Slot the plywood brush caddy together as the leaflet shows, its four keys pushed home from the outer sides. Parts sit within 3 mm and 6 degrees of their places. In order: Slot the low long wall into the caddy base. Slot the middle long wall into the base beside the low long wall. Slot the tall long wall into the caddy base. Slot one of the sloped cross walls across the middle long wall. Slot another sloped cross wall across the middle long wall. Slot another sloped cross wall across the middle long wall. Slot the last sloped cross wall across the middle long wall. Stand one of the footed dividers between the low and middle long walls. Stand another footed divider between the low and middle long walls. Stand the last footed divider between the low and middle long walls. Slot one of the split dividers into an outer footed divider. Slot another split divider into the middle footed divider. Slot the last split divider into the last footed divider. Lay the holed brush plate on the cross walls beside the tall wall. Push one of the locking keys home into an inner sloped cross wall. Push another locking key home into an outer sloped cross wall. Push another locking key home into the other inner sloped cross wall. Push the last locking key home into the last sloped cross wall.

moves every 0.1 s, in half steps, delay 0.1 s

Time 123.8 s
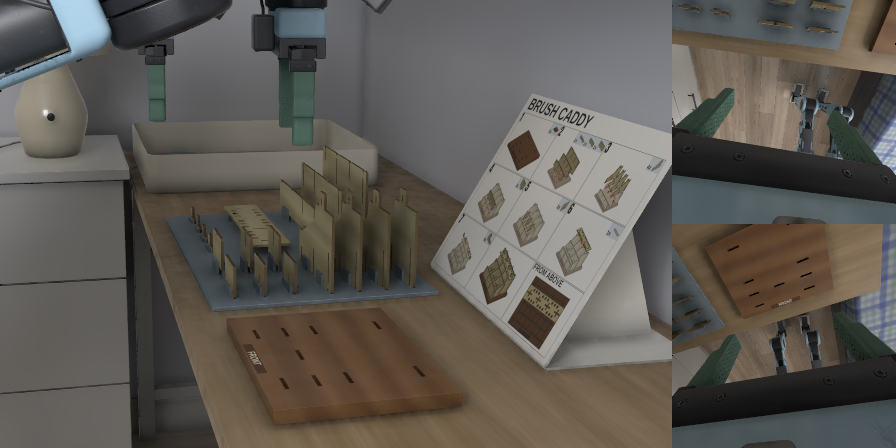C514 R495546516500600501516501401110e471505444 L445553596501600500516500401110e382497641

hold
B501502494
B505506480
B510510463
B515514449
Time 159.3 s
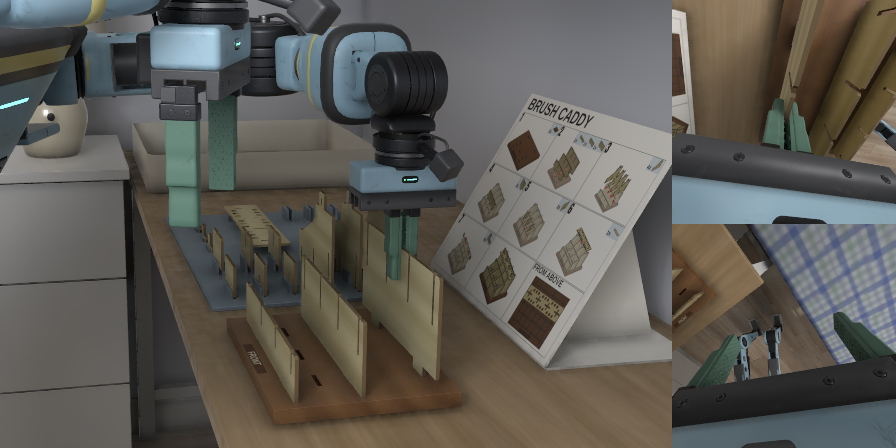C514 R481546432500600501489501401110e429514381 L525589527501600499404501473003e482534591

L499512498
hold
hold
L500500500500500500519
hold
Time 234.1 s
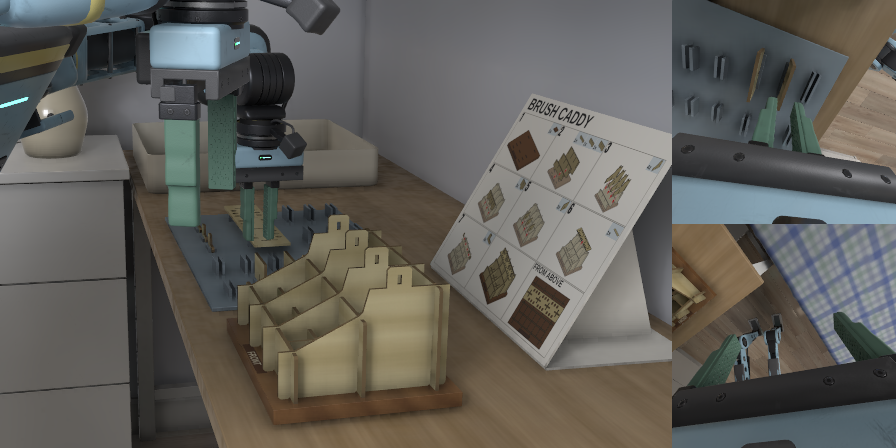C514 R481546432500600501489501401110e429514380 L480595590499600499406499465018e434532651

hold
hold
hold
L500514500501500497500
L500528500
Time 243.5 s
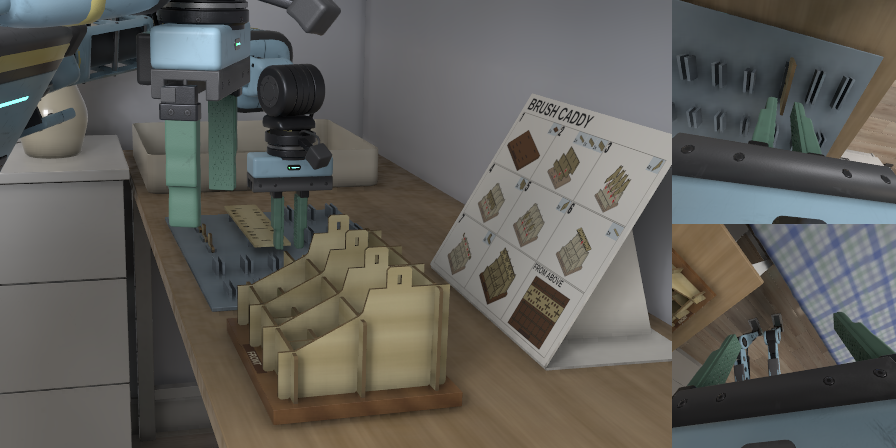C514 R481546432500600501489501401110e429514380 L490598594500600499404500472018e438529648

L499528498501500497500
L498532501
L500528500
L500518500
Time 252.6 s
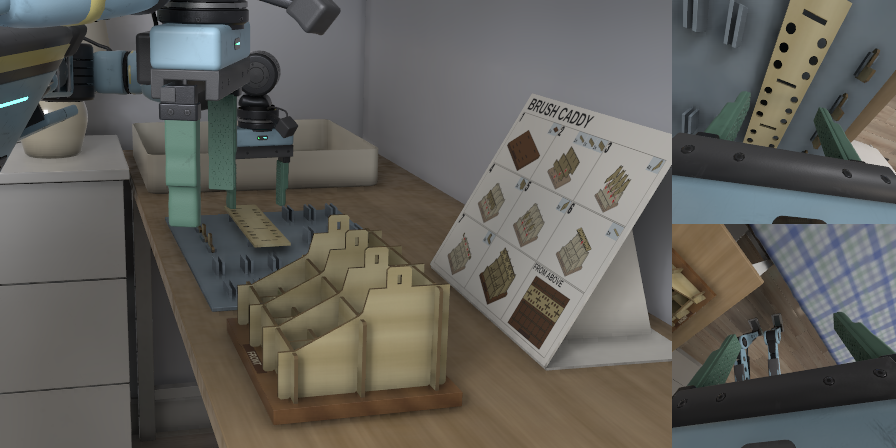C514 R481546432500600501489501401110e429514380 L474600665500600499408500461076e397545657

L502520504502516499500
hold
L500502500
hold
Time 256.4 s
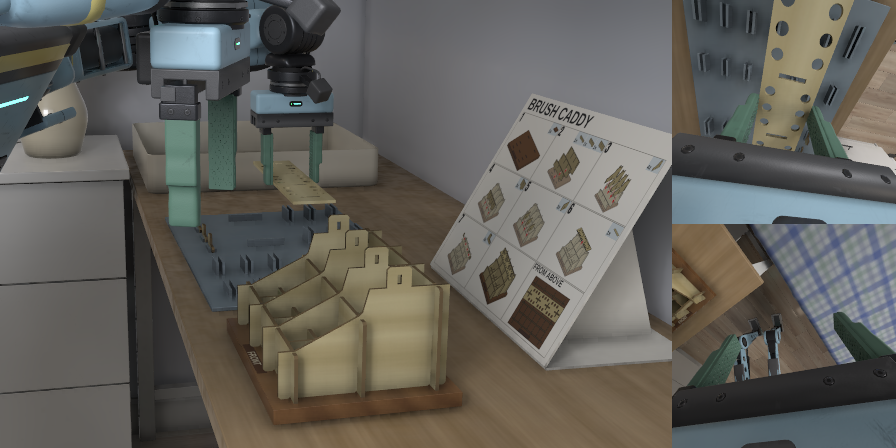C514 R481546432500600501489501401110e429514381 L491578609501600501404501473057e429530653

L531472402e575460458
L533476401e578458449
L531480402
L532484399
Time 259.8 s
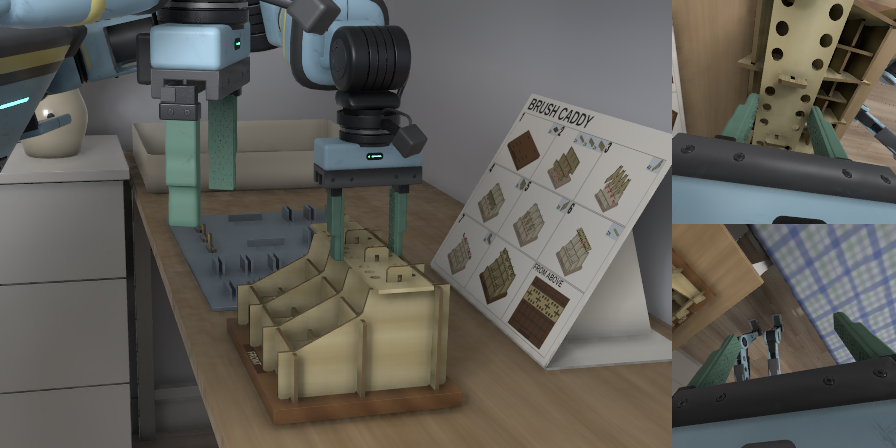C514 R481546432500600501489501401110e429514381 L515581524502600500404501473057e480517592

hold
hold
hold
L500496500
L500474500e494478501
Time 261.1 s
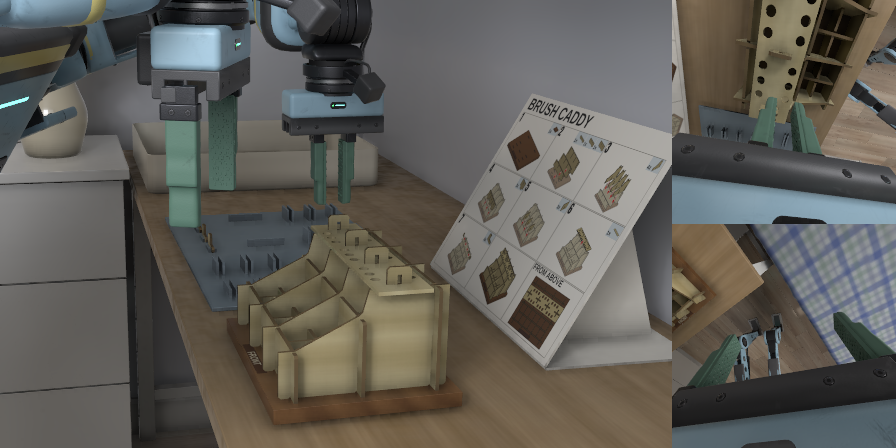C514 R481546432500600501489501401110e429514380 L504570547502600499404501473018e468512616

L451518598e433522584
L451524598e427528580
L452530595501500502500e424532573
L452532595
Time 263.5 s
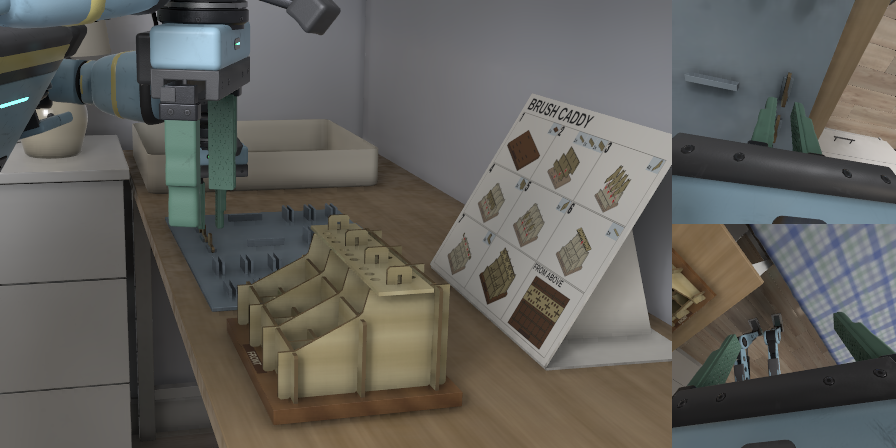C514 R481546432500600501489501401110e429514380 L457604641500600500404500472018e382548655

L500526500
L499520498
L500512500
L500504500
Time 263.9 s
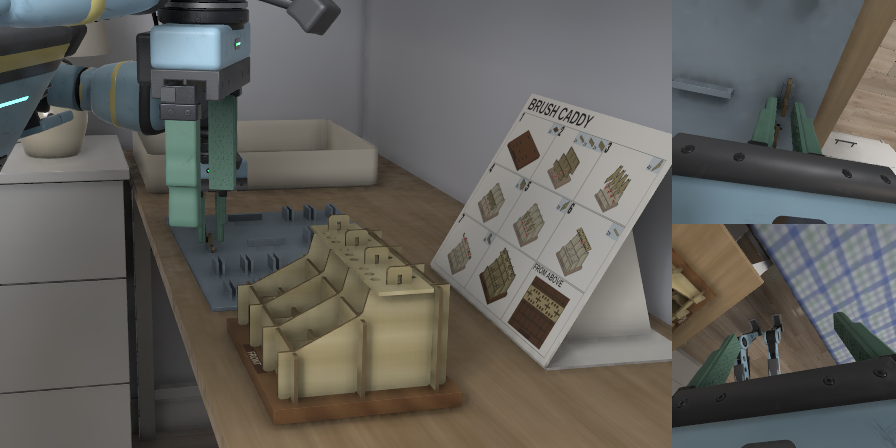C514 R481546432500600501489501401110e429514380 L458610641501600500404501472018e382549654

hold
L500500500499500498482
L500500500
hold
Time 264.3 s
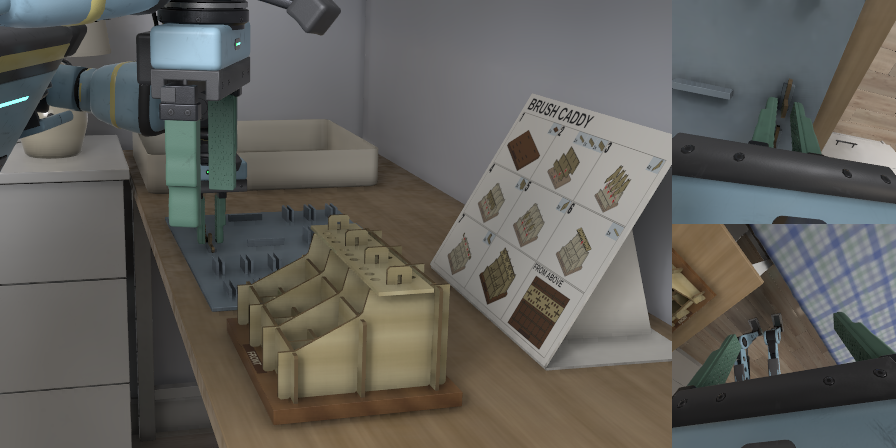C514 R481546432500600501489501401110e429514380 L457610641501600499404501472004e381549654

hold
hold
hold
L500472500
L504446494
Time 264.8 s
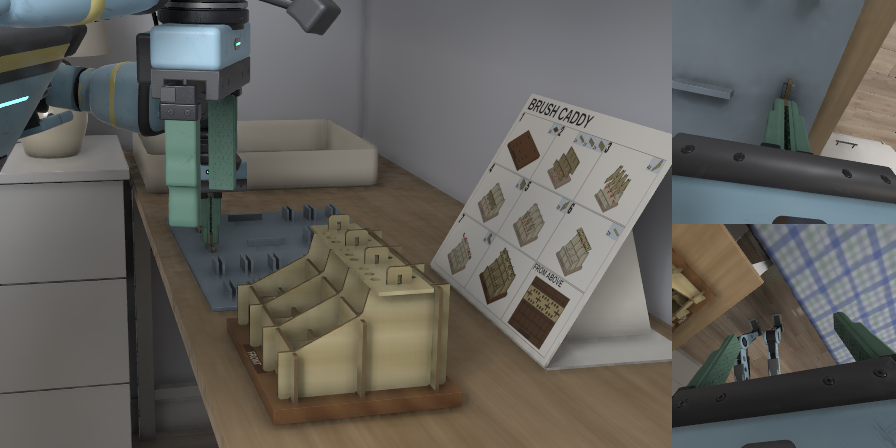C514 R481546432500600501489501401110e429514380 L458610641501600499404501472003e381549654

L517440470e523496507
L532446445e552494511
L543456427501500502500e571482515
L549464415e582474515
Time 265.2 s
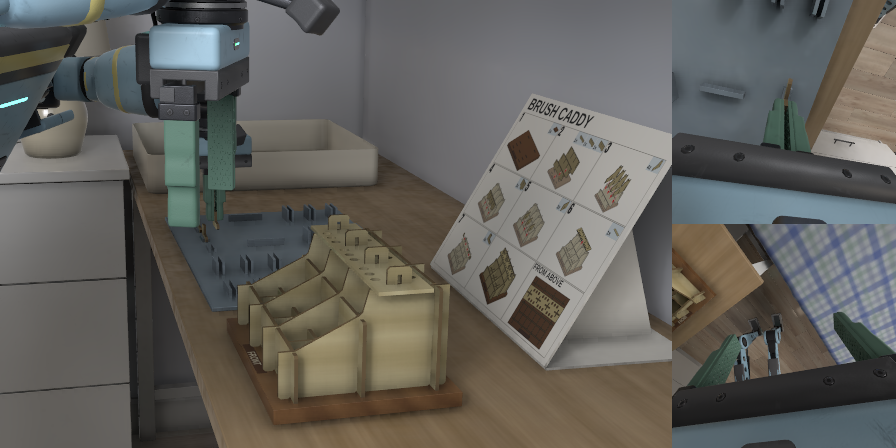C514 R481546432500600501489501401110e429514380 L461598635502600499404501472003e386548656

L548468414
L548466414
L548468414
L550466413
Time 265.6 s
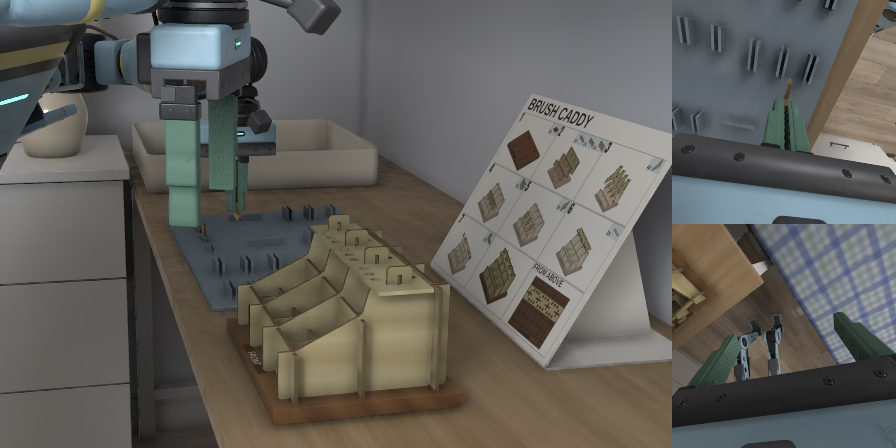C514 R481546432500600501489501401110e429514380 L472589614501600500404501472003e411538657

L550466413
L550468413
L548468414
L548466414
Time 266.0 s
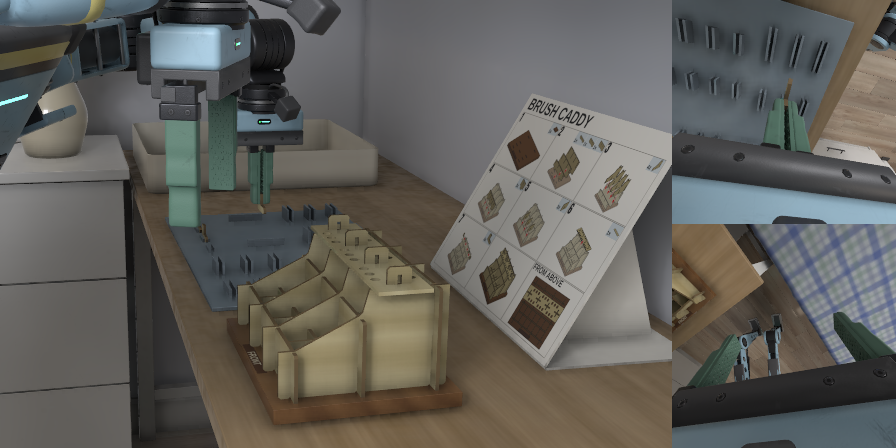C514 R481546432500600501489501401110e429514380 L481583597500600500404500472003e428531653

L548466414
L548466414500502500500e582456444
L548466414
L548466414
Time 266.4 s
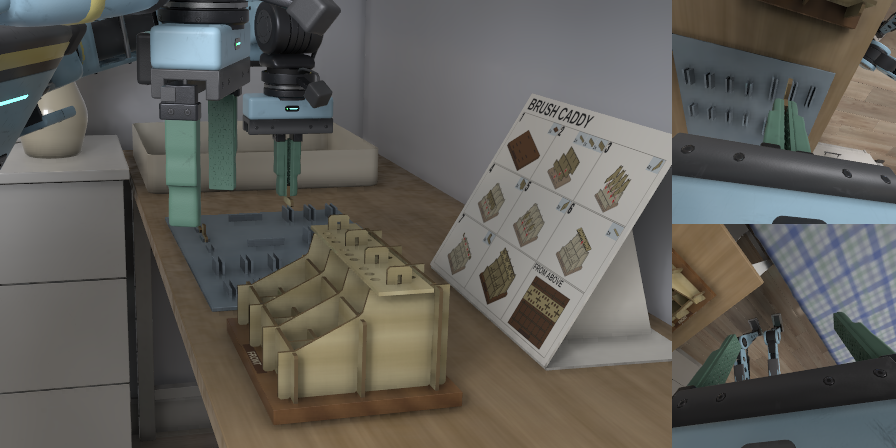C514 R481546432500600501489501401110e429514380 L491575578500600500404500473003e448522642

L548472414
L550476413e562470425
L549482411e558474420
L550490413e554484417
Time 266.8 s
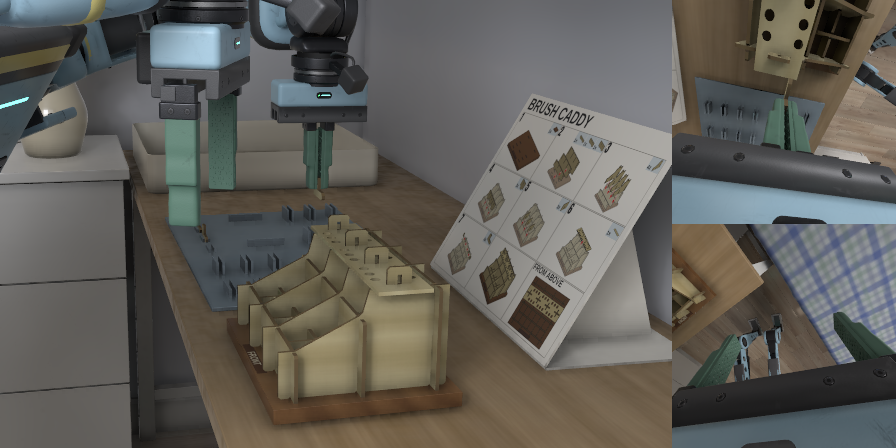C514 R481546432500600501489501401110e429514381 L502569559500600500404500473003e463515625

L539512431e541500437
L525530455e527510459
L512536479
L502532495
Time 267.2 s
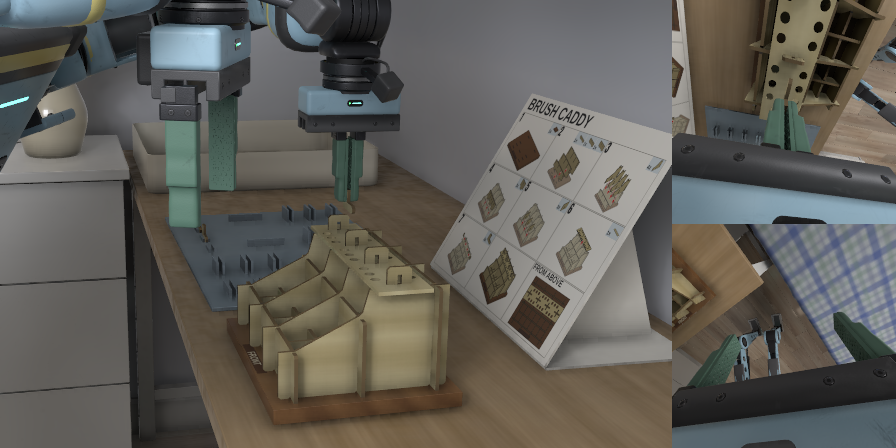C514 R482546432500600501489501401110e429514380 L510570544500600500404500473003e472513611

L501516502
L499506503
hold
hold
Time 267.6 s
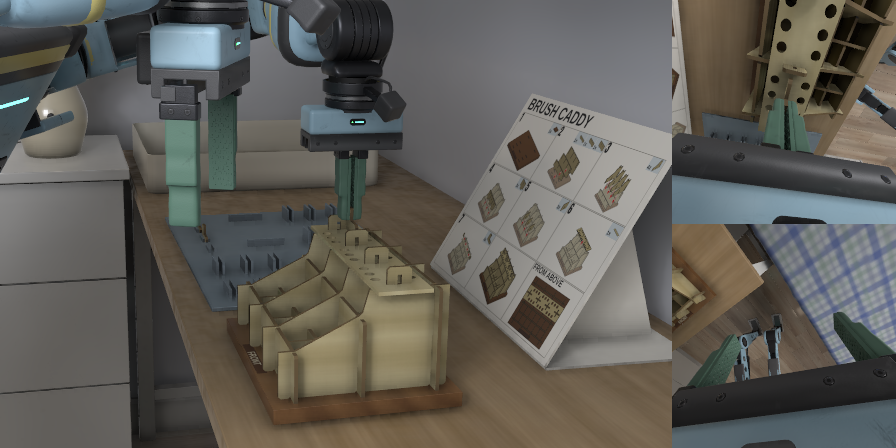C514 R481546432500600501489501401110e429514381 L510575543500600500404500473003e473516610

L497510499499500498500
L496518495498500496500
L499514489
L504504485
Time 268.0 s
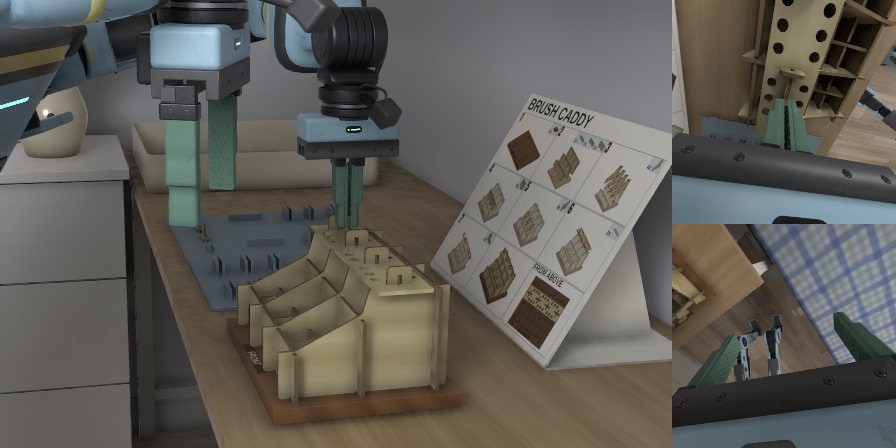C514 R481546432500600501489501401110e429514381 L510577543502600499404501473003e473516611

L506500480
L505500478
L506498475
L507498477
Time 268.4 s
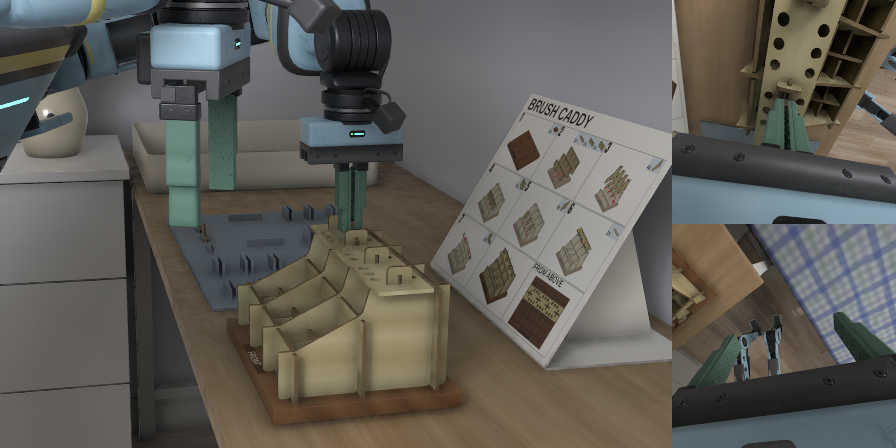C514 R481546432500600501489501401110e429514381 L511577538502600499404501473003e475517606

hold
L502500495
hold
hold
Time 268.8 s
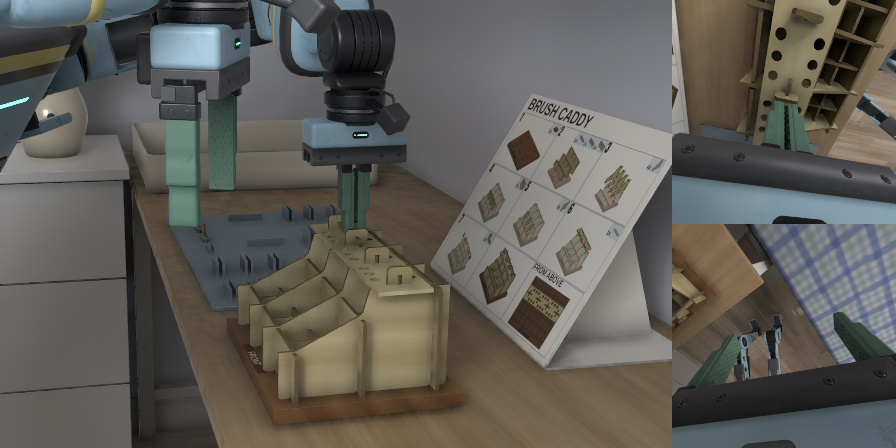C514 R481546432500600501489501401110e429514381 L512577536502600499404501473003e476517605

L500500500
L500500500500500500515
hold
L500500500
hold
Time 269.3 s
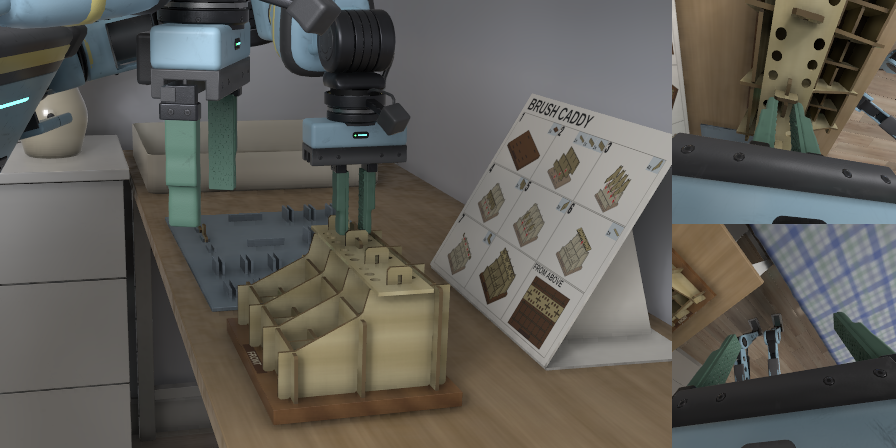C514 R481546432500600501489501401110e429514380 L512577536502600499404501473018e476517605

L500496500
L500472500e496482497
L498450505e489470505
L483458534
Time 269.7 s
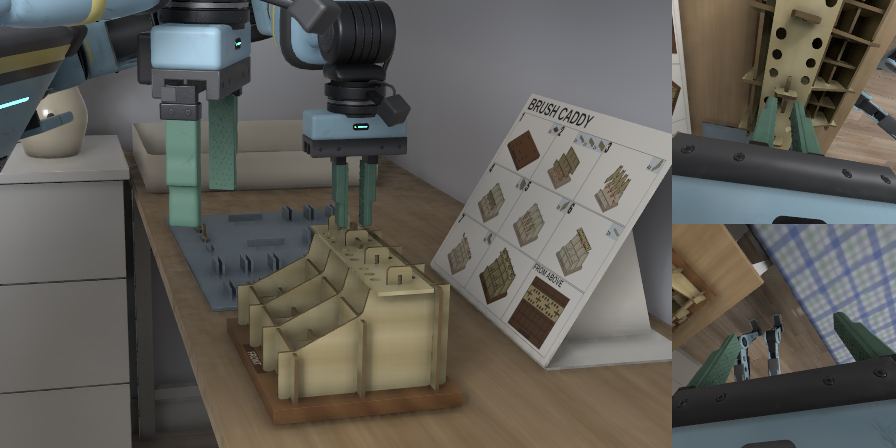C514 R482546432500600501489501401110e429514380 L512573536502600499404501473018e476515605

L466480569
L456500591
L452514600
L451522598501500502500e439518586
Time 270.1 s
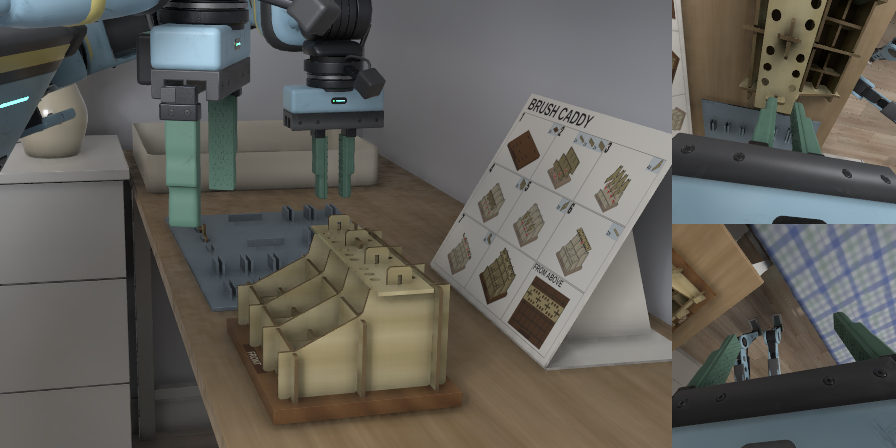C514 R481546432500600501489501401110e429514380 L504570552502600499404502473018e468514617

L451524598e431520583
L451524598501500502500e426530578
L449526599e418532576
L451526598
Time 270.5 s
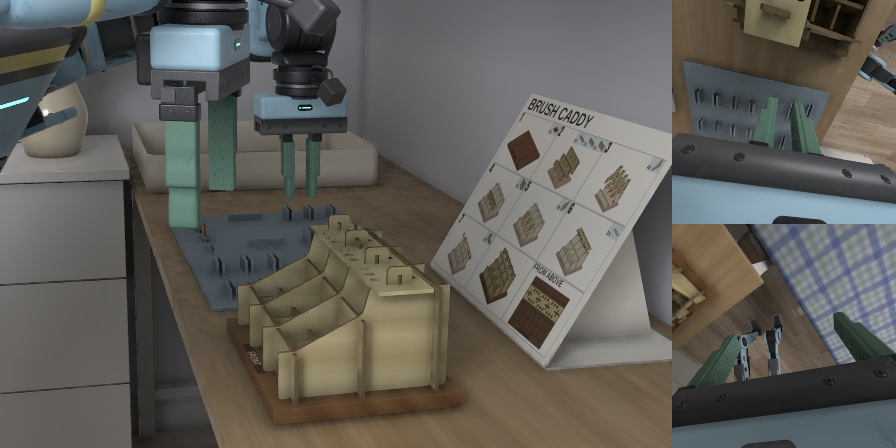C514 R481546432500600501489501401110e429514380 L494575573502600499404501473018e454519636

L453526597501500502500
L451526598
L451526598
L450524596
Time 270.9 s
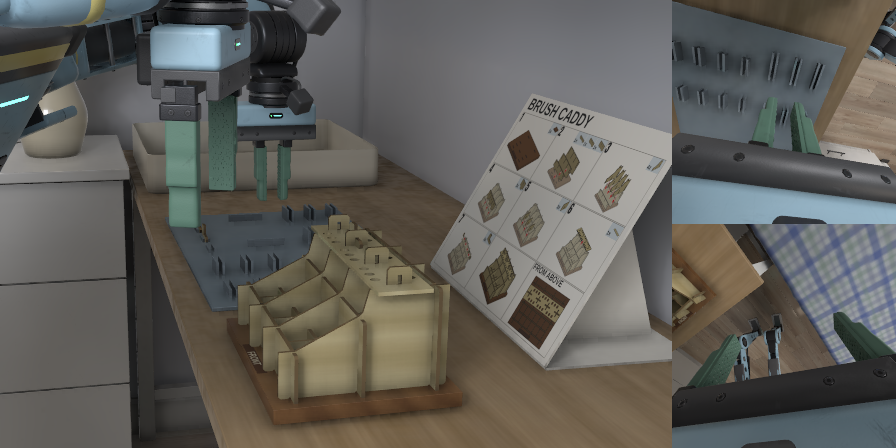C514 R482546432500600501489501401110e429514380 L483581595501600499404501473018e434528650

L450524596501500502500
L451526598
L451526598e400548507
L451526598e405546500
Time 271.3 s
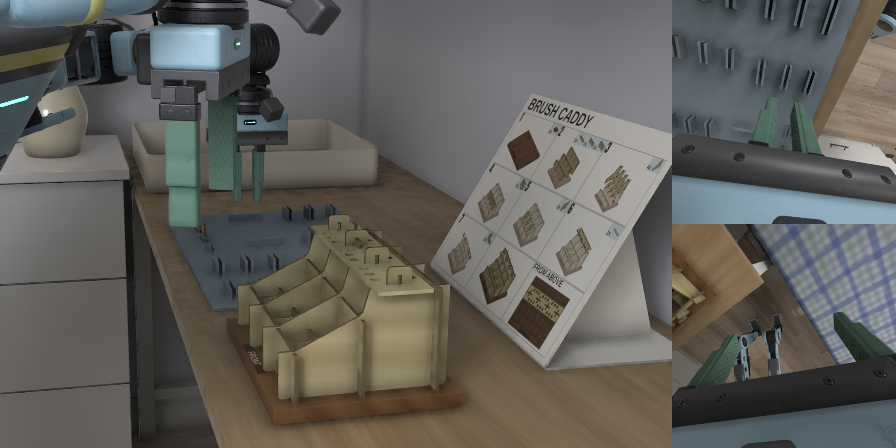C514 R481546432500600501489501401110e429514380 L473587616501600499404500473018e411538657

L451526598e411540493
L451524598501498502500e420532489
L450524596e427526485
L452526595e431522484
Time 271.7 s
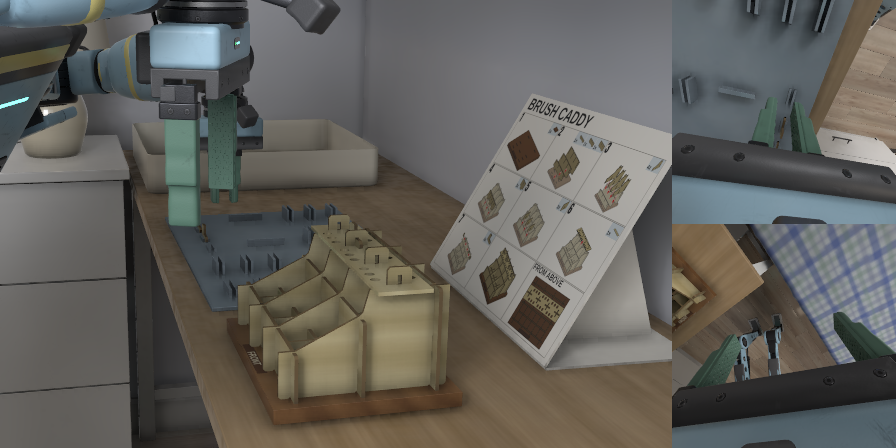C514 R481546432500600501489501401110e429514380 L462592637500600499404500472018e390547656

L453530593e446518483
L465540571e461512487
L476548544e476506491
L490532520e491506495
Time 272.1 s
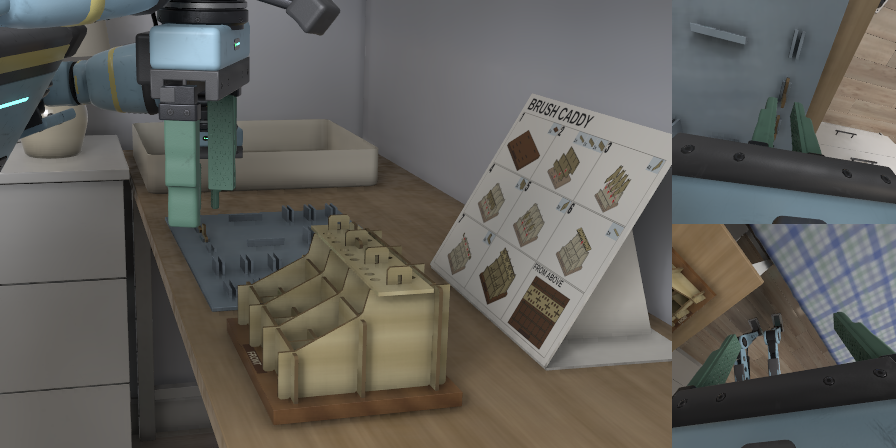C514 R481546432500600501489501401110e429514380 L454600655500600499404500472018e378551653

Le495502498
hold
hold
L500524500502500499500
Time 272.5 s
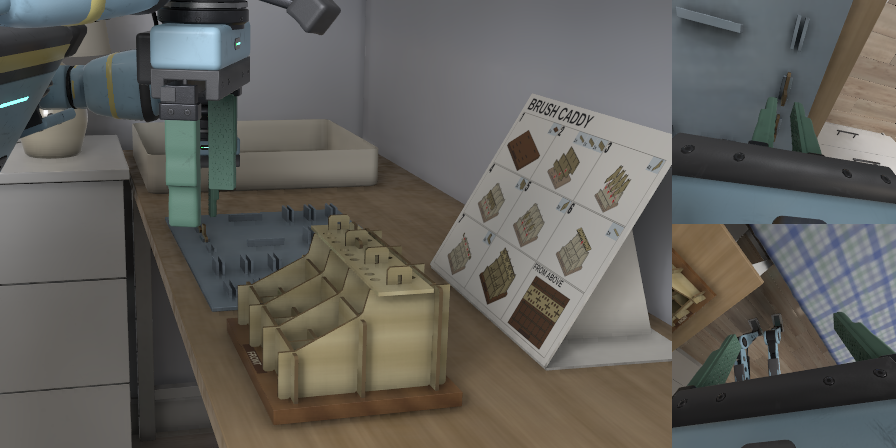C514 R481546432500600501489501401110e429514380 L453603656500600500404500472018e376552653

L500542500501502497500
L500534500
L500516500
hold
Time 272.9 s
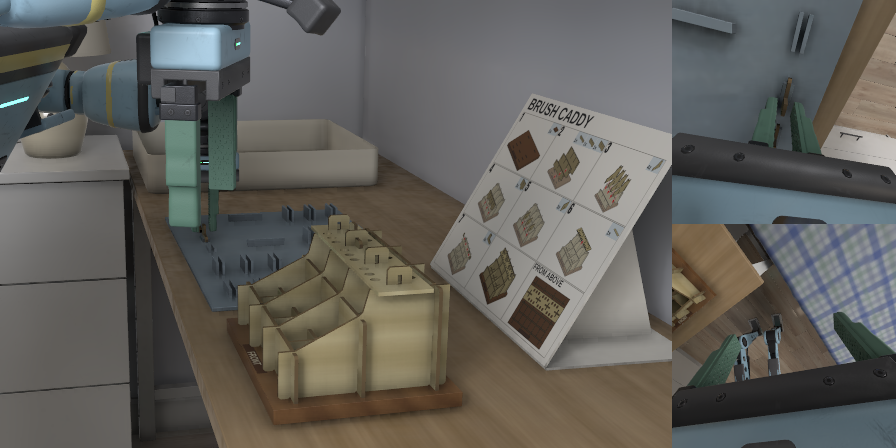C514 R481546432500600501489501401110e429514380 L453609656501600500404501473018e376552652

hold
L500500500500500500482
hold
hold
hold
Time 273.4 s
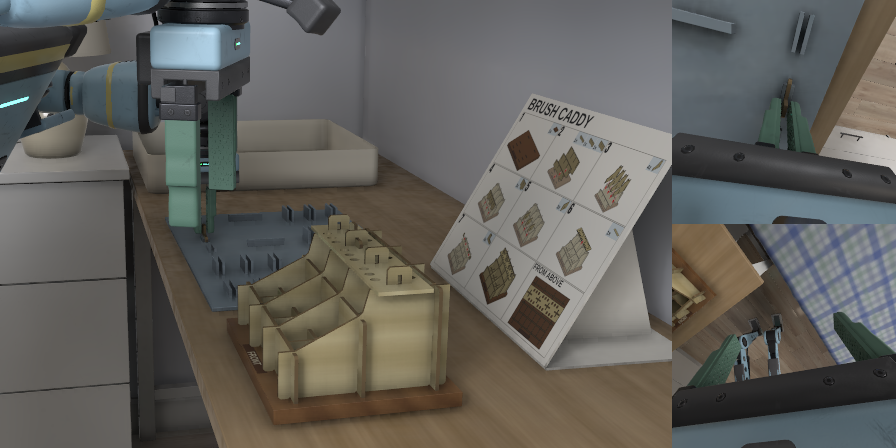C514 R481546432500600501489501401110e429514380 L453610656501600500404501473003e376552652

hold
hold
L500472500e499508498
L504446494
L519440469
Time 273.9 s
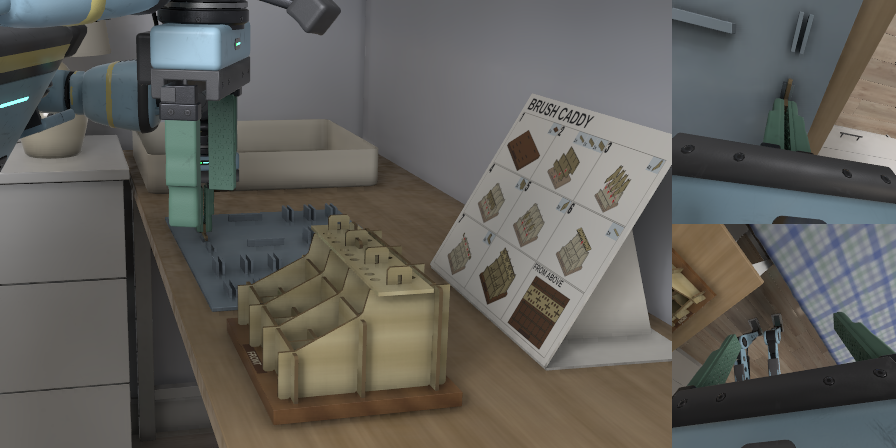C514 R481546432500600501489501401110e429514381 L453605656502600500404502473003e376552652

L536448439
L546456419e557482518
L551466410e568484517
L553470409500500500500e574478516
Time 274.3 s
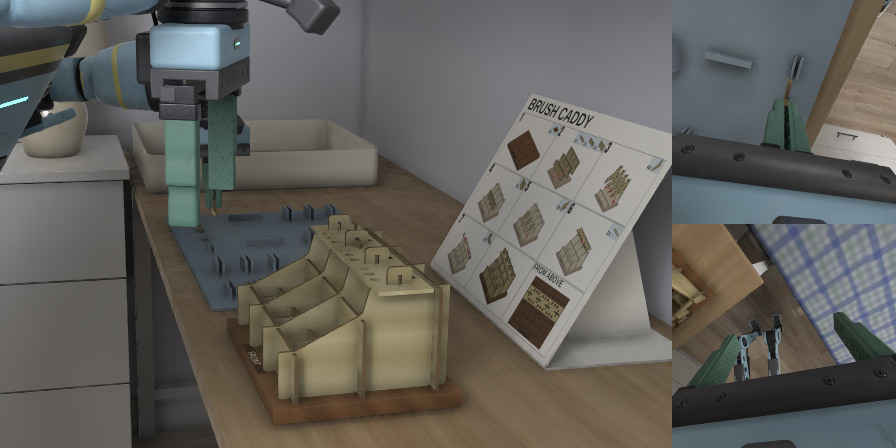C514 R481546432500600501489501401110e429514381 L459596645501600500404501473003e383549655

L553470409e586468513
L554468407e595460509
L554468407e596458502
L554470407
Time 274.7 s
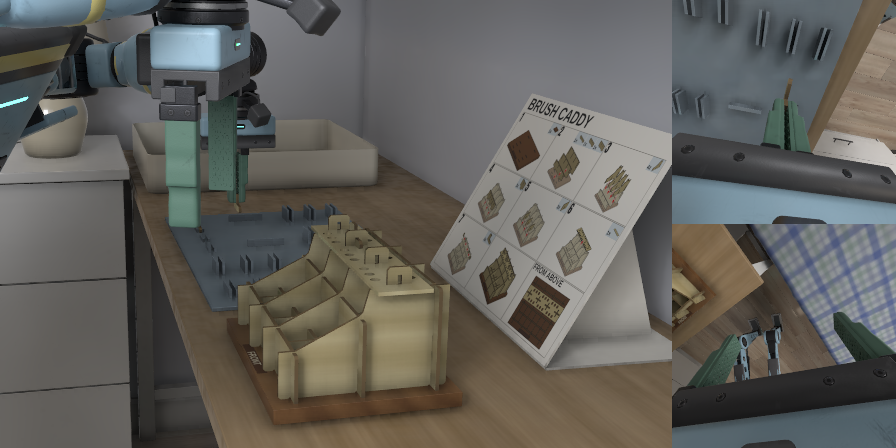C514 R481546432500600501489501401110e429514381 L471589625501600501404501473003e401543657

L554468407500500500500
L552470408
L553470409
L553468409e600450458
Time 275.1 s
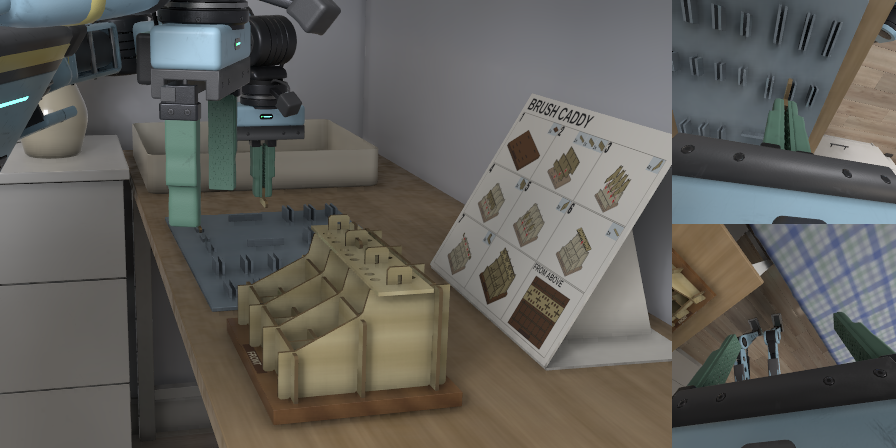C514 R481546432500600501489501401110e429514381 L483581602500600501404501473003e429530652

L552468408e594448452
L554468407e591454444
L554470407e589458435
L552470408500502500500e581462432
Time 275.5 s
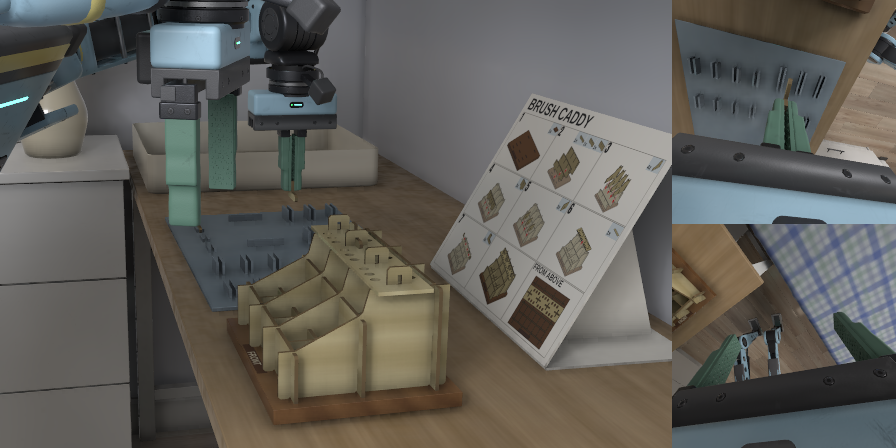C514 R481546432500600501489501401110e429514381 L494574582500600501404500473003e450520640

L549472411e573468429
L542490425498500501500e559482437
L533510443e543492451
L517524470
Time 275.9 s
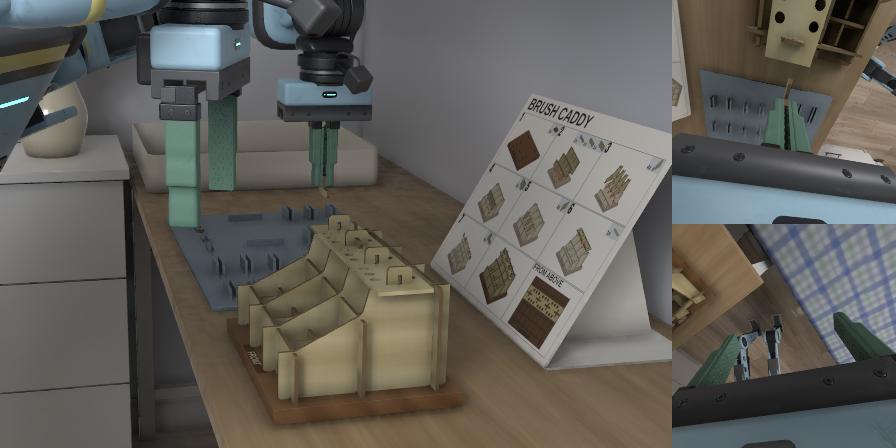C514 R481546432500600501489501401110e429514381 L503570565499600501404500473003e460515628

L505528491
L500520500
hold
hold
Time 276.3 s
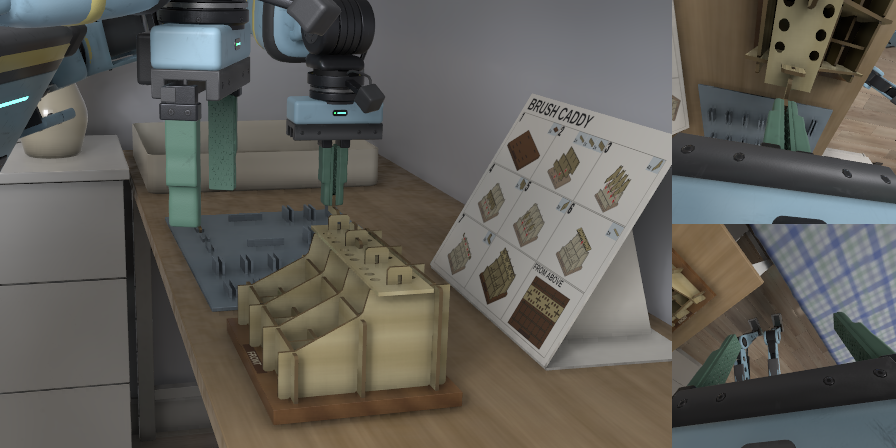C514 R481546432500600501489501401110e429514381 L505575561499600500404500473003e464517625

hold
L498510501501500497500
L496518497500500496500
L498514492
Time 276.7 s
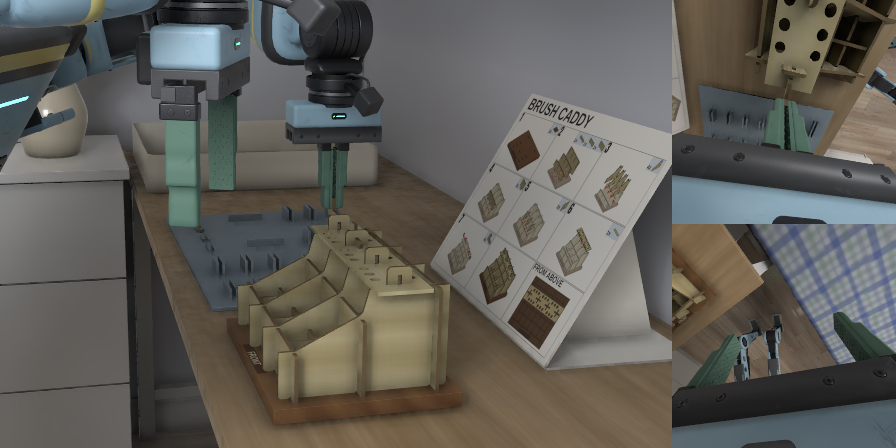C514 R481546432500600501489501401110e429514380 L505576561501600501404501473003e464517625

L502504486
L506500480
L507500477
L507500477
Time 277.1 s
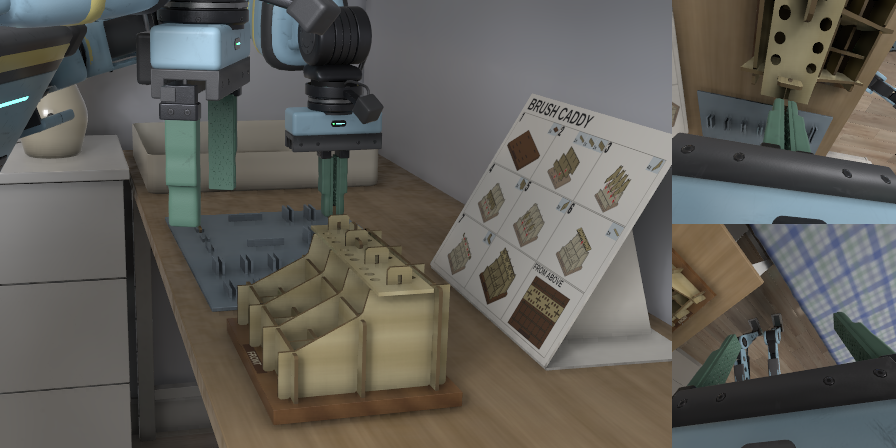C514 R481546432500600501489501401110e429514380 L506577557501600501404501473003e466517623

L507500477
hold
hold
hold
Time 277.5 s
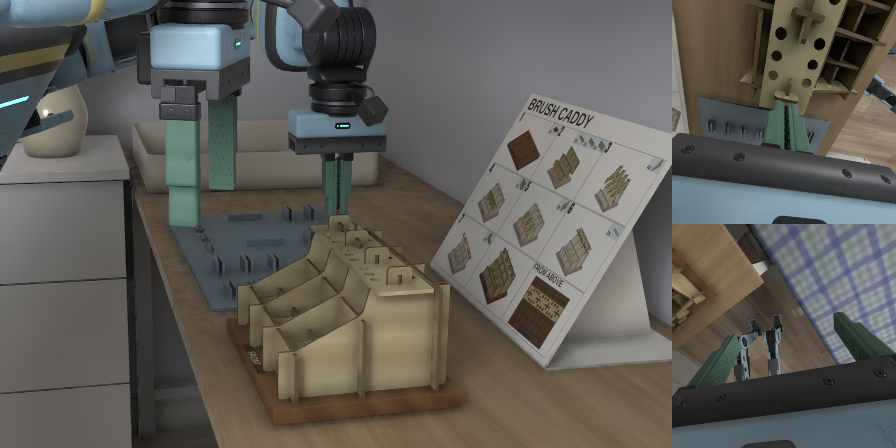C514 R481546432500600501489501401110e429514381 L507577555501600501404501473003e468517620

hold
L500500500502500499515
hold
hold
hold
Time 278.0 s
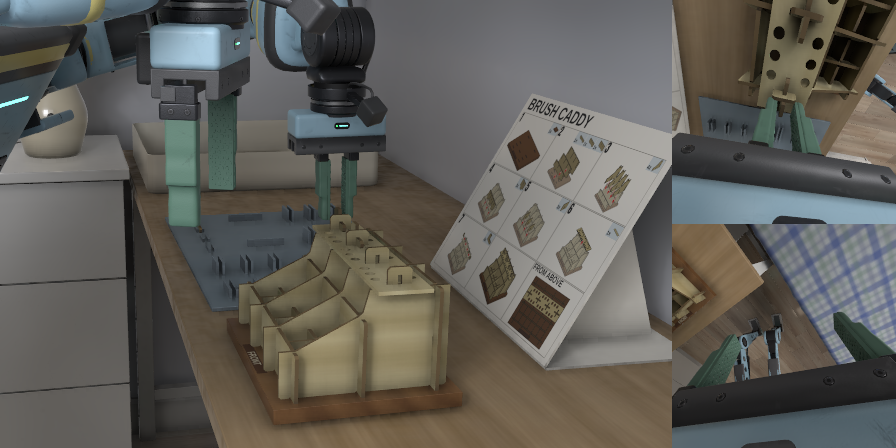C514 R481546432500600501489501401110e429514380 L506577555502600501404502473018e468517620

hold
hold
L500474500e496486500
L501450502500498500500e493476499
L496452506500484500500e490476502
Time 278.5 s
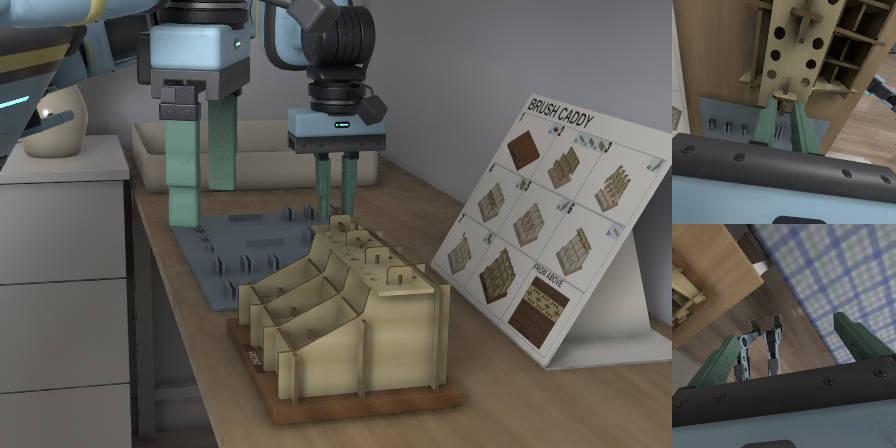C514 R482546432500600501489501401110e429514380 L507576555502600501404502473018e467516620

L493472514500470500500e487484510
L485492529500464500500
L480504542500462500500
L475510551500462500500
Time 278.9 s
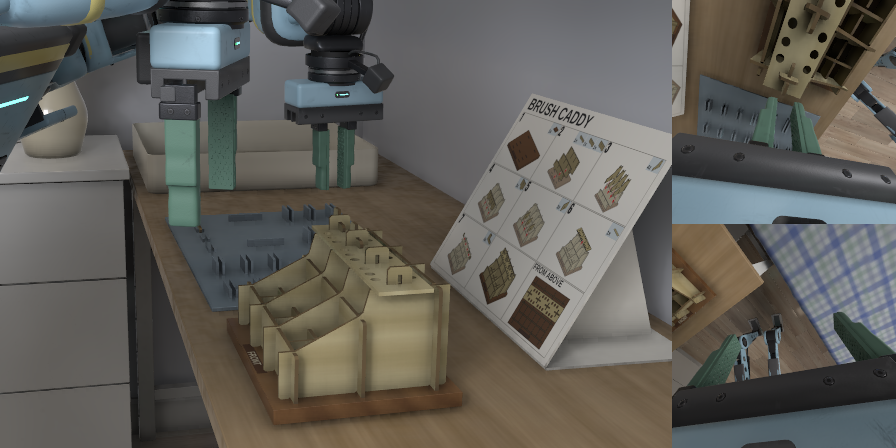C514 R481546432500600501489501401110e429514380 L505569558501600501410502456018e464513623

L473512552500462500500
L472514553500462500500
L473514555500460500500
L474512554500462500500e457510540
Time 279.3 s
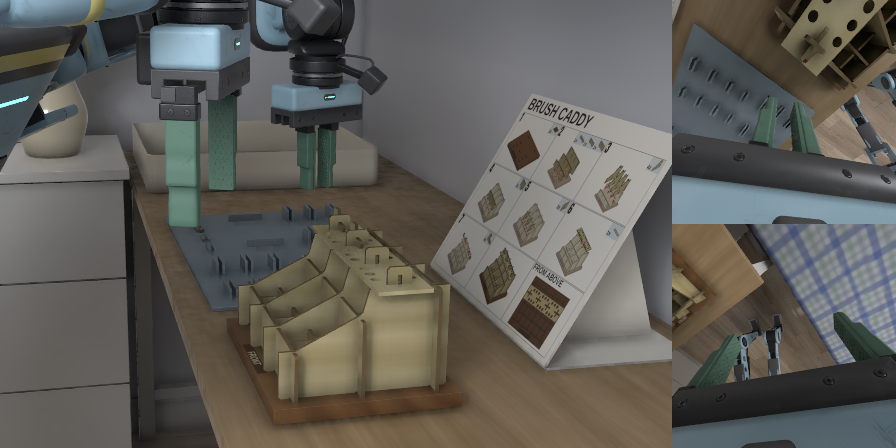C514 R481546432500600501489501401110e429514380 L499572571501600501429502429018e454517635

L473512555501462502500
L472512553500462500500
L473514555500462500500
L473514555500462500500
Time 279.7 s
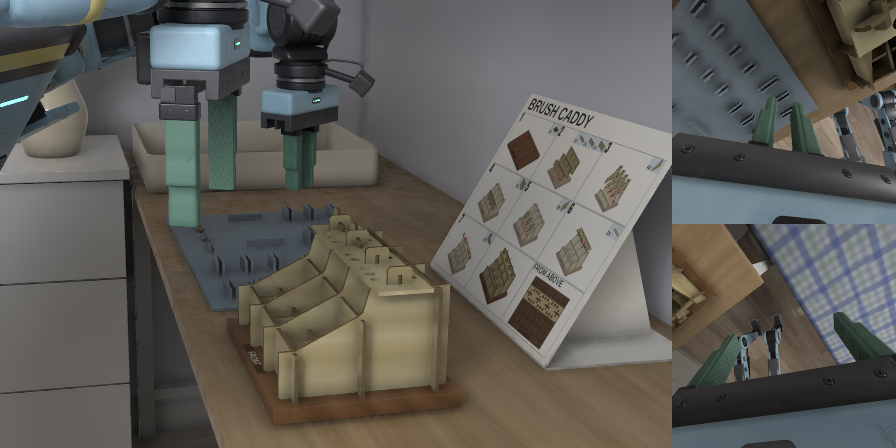C514 R481546432500600501489501401110e429514380 L494574581501600501449501414018e447519641

L473514552500462500500
L473512552502462499500
L472512553501462502500
L473514555501462502500
